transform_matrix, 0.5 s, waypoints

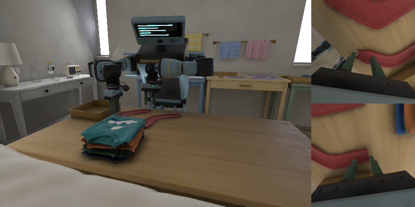R 599 -125 63, -1 0 -100, 100 0 -1, 38. L 380 -4 61, 11 -6 -99, 67 -74 11, 44. Base. Camera 1383 343 354, -92 -28 -27, -29 96 0
right matrix: -0.003 1.000 -0.007 0.599 1.000 0.003 -0.003 -0.125 -0.003 -0.007 -1.000 0.063; gripper: 0.038
left matrix: 0.739 0.665 0.109 0.380 0.673 -0.738 -0.056 -0.004 0.043 0.115 -0.992 0.061; gripper: 0.044
base: 0.000 0.000 0.000

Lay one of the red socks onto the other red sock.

right matrix: -0.003 0.998 -0.066 0.608 1.000 0.003 -0.005 -0.129 -0.005 -0.066 -0.998 0.042
left matrix: 0.779 0.626 0.039 0.370 0.628 -0.777 -0.052 -0.009 -0.002 0.065 -0.998 0.040
